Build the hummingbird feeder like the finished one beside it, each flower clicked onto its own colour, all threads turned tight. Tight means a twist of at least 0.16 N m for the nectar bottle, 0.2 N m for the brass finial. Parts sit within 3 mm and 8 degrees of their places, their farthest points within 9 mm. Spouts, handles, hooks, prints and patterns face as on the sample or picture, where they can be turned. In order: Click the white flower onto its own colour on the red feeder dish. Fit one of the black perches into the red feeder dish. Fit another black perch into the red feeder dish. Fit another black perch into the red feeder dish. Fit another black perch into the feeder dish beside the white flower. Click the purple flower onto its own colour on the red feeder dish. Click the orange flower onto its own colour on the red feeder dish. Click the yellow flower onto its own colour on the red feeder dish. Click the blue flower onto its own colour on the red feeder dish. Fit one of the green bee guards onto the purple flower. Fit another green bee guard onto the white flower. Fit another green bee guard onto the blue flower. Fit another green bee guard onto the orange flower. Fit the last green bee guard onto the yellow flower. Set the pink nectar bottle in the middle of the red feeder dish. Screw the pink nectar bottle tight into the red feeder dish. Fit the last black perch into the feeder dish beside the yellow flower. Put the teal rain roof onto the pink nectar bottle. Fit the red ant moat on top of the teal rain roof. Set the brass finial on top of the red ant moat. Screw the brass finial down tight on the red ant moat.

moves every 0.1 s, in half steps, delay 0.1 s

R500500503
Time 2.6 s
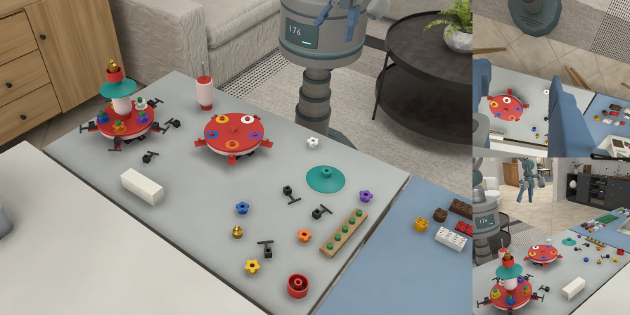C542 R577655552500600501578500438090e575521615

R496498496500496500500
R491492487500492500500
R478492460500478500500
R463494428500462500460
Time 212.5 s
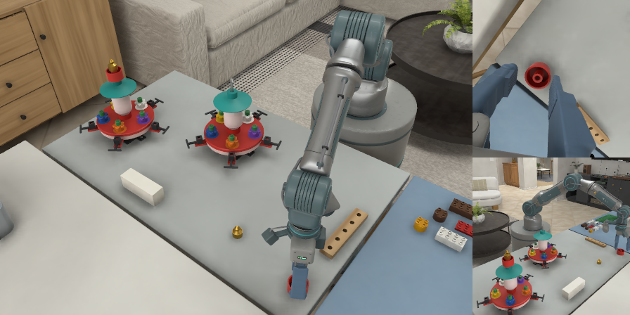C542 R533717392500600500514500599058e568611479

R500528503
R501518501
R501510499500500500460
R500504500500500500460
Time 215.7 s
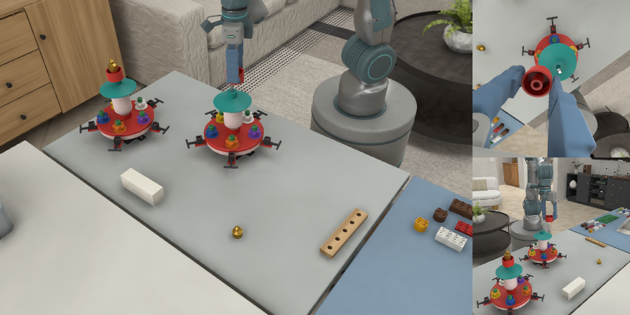C542 R496656511500600498514501599047e586569550

R489522536
R498520513
hold
R503500503501500501500
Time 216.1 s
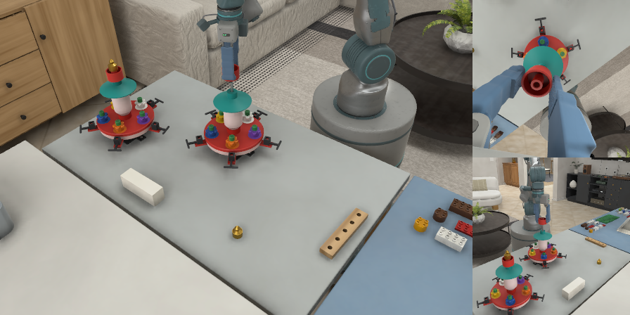C542 R494660518500600500514500599047e585569551

hold
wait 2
R504502499
R506506498
R506510500
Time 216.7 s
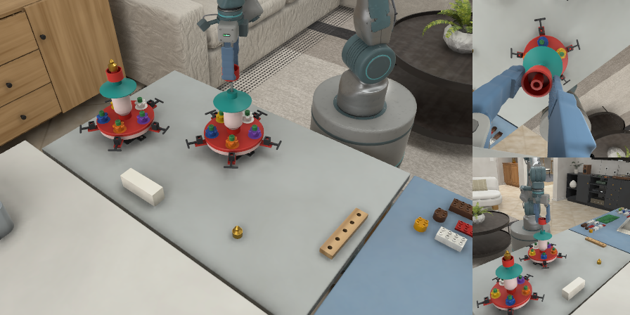C542 R494660517500600500514500599047e585569551

R504510502
R504512502
R503514500
R503516500
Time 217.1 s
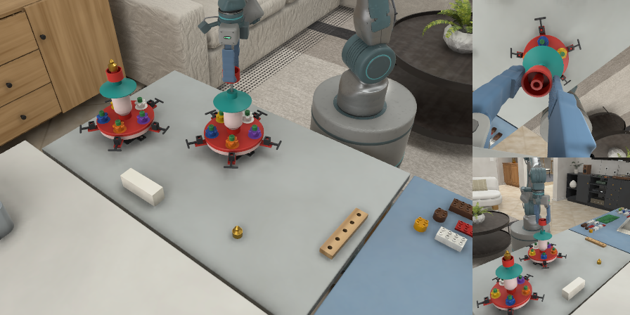C542 R494661517500600500514500599047e585569551

R503514500
R503512500
R503512500
R503514500
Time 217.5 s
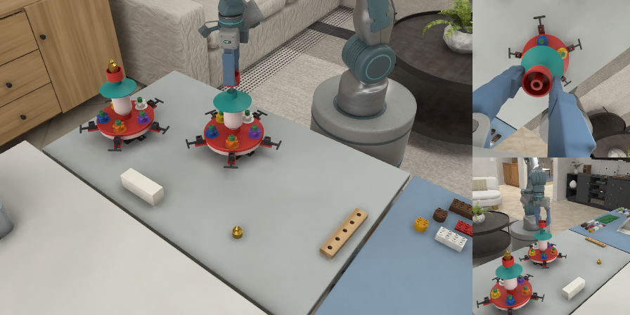C542 R494664517500600500514500599047e584569551

R503512500
R503512500
R504512499
R504512499
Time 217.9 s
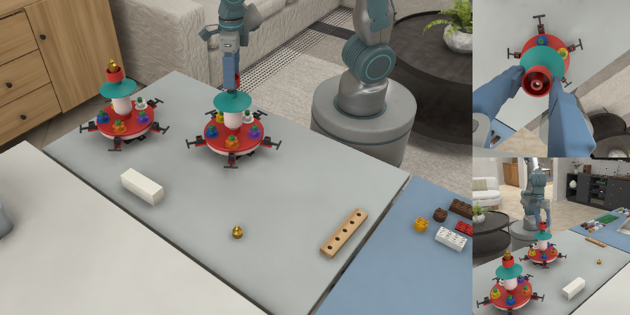C542 R494667517500600500514500599047e583569550

R503512500
R503514500
R503514500
R504512499
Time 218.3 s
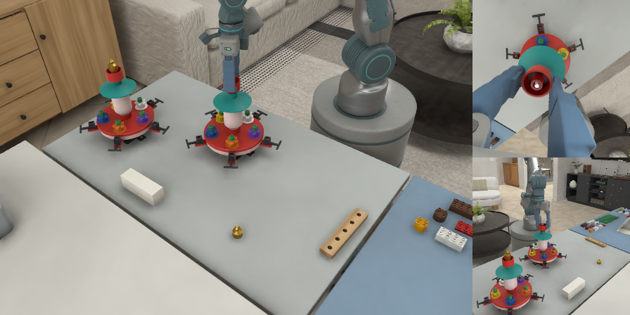C542 R494669517500600500514500599047e582570550

R504512499
R504514499
R501514499
R501516499
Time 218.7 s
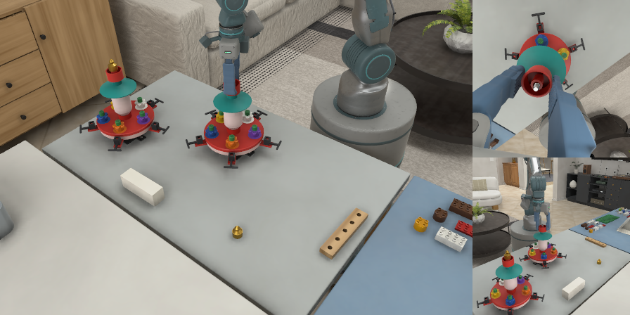C542 R494671517500600500514500599047e582570550

R503502500
hold
hold
hold
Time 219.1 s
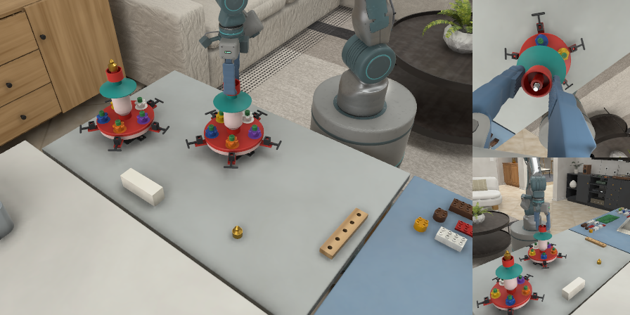C542 R494671517500600500514500599047e581570550

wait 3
R504506499
R504510499
R501514499
R501518499
R503522500
R503502500
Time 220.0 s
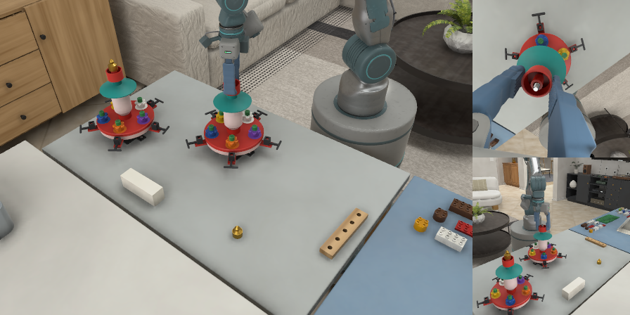C542 R494671517500600500514500599047e581570550

hold
hold
hold
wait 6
R504502502500500500511
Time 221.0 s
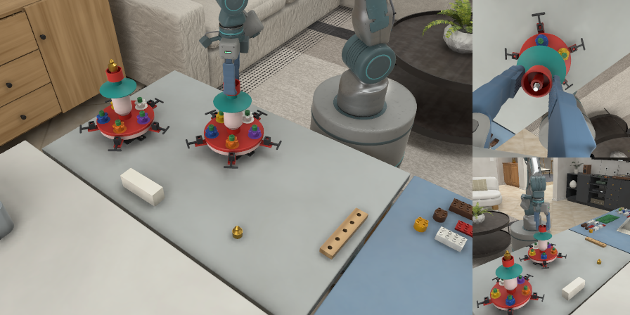C542 R494671517500600500514500599047e582570550

hold
hold
R503500500
hold
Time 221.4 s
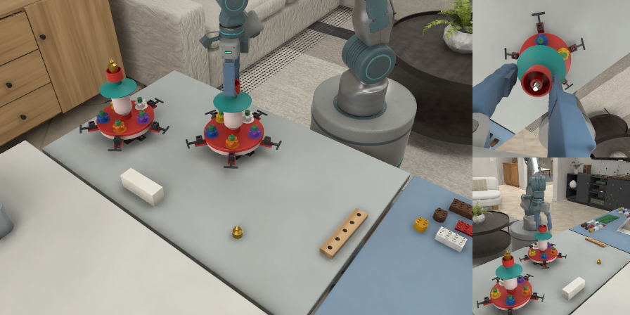C542 R494671518500600500514500599058e582570550

R501494501
R503484503
R503472503
R503468503
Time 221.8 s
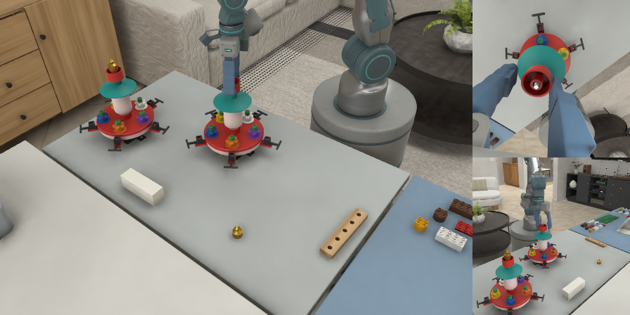C542 R494669518500600500514500599058e582570550

R503472503
R503480500
R502490493
R498498486
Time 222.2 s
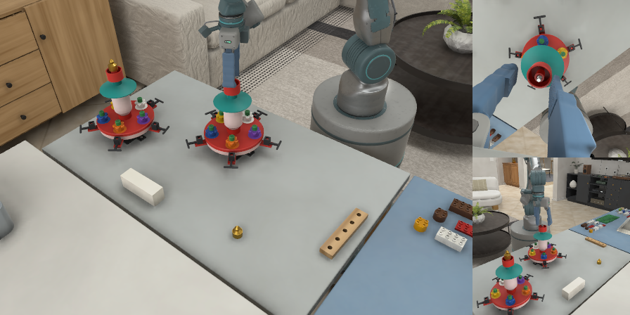C542 R494664517500600500514500599058e584569551

R497502476
R498502470
R499500474
R498500480
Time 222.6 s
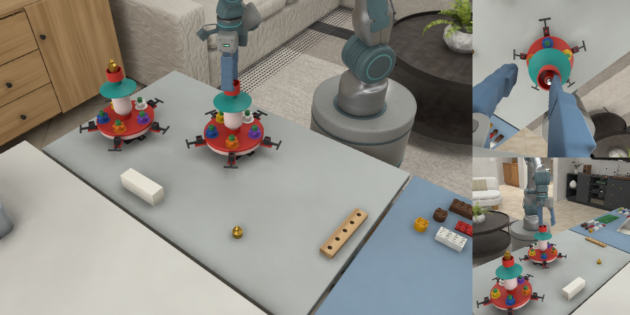C542 R493664513500600501514499599058e582570549

hold
hold
R498500480
R499504477
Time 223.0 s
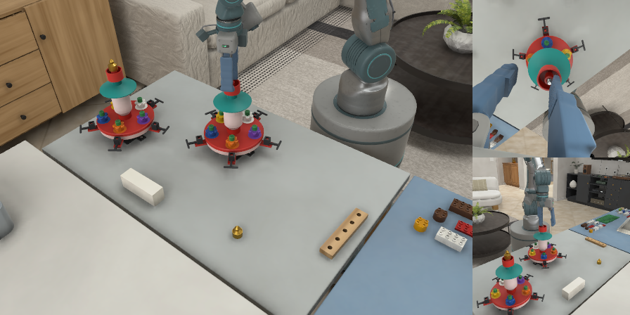C542 R493664513501600502514498599058e581570549

R499506474
R499510469
R499514469
R499520469
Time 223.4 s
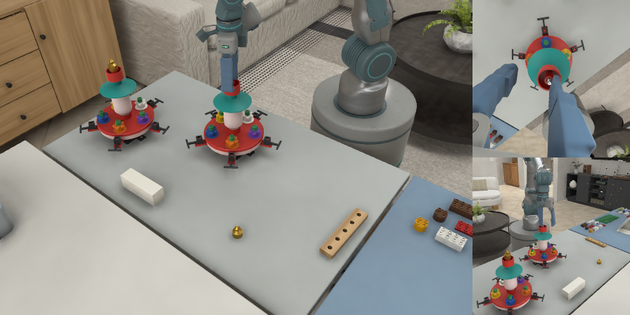C542 R493664513501600503514496599058e580570548

R499524469
R499530469
R499534469
R503504497500500500500
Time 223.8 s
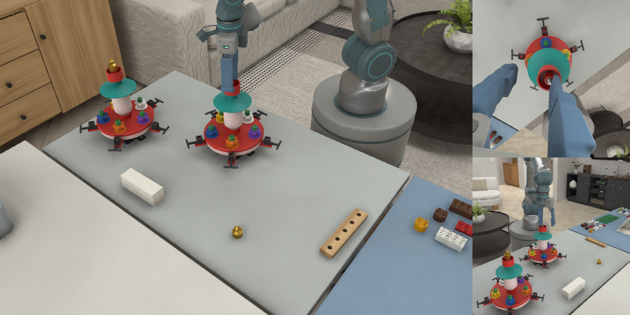C542 R493664513500600504514496599058e580570548

hold
R502502496
hold
hold
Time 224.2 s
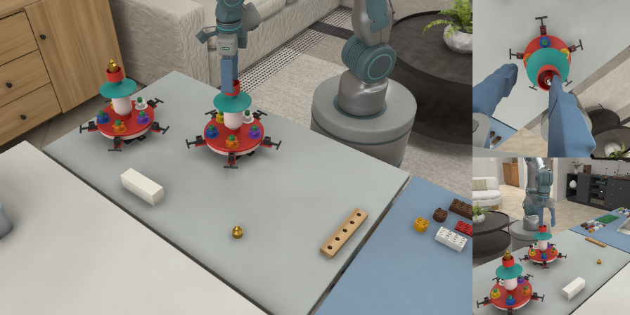C542 R493664513501600506514494599058e580570548

hold
R502504493
R502510496
R502516496
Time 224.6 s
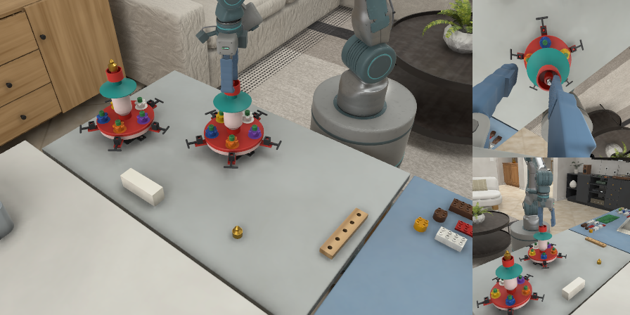C542 R493664513501600505514495599058e581570548

R502520496
R502522496
R502524496
R502530496
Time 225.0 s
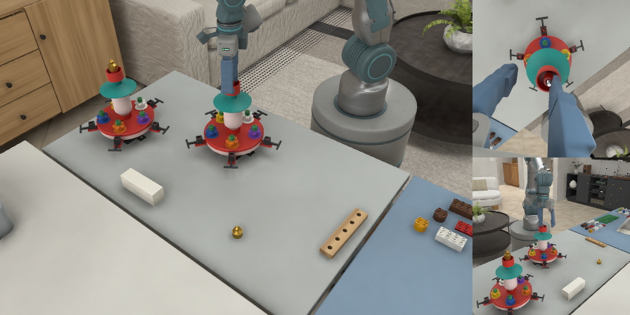C542 R493665513500600505514495599058e580570548

R502536496
R502538496
hold
hold
R503518497
